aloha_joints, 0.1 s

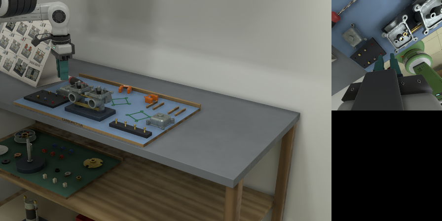R joints -85 74 101 130 -71 -92 -18, 606 93 140, 0 0 -100, -47 -88 0, 21. Torso joints 533. Base. Camera -581 -1080 705, 78 48 -39, 53 -85 2
[-1.485, 1.289, 1.761, 2.260, -1.238, -1.607, -0.310, 0.22, 0.533, 0.000, 0.000, 0.000]

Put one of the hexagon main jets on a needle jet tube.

[-1.637, 1.297, 1.778, 2.195, -1.234, -1.566, -0.310, 0.22, 0.534, 0.000, 0.000, 0.000]
